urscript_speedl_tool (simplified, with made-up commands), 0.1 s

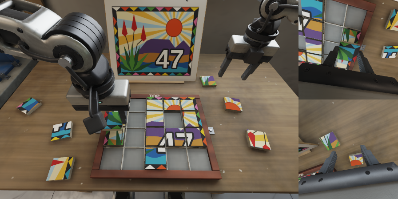R 285 313 345, -1 100 0, 98 1 -19, 66. L -96 309 172, 0 100 0, -100 0 1, 51. Base. Head -1 53. Camera 387, 0 80 60, 100 0 0

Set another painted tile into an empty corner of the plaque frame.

right: speedl(in_tool([0.000, 0.000, 0.000, 0.00, 0.00, 0.00]), a=5)
right: rq_move(102)
left: speedl(in_tool([0.000, 0.000, 0.000, 0.00, 0.00, 0.00]), a=5)
left: rq_move(148)
set_base([-0.164, 0.000, 0.00])
set_head([0.00, 0.00])
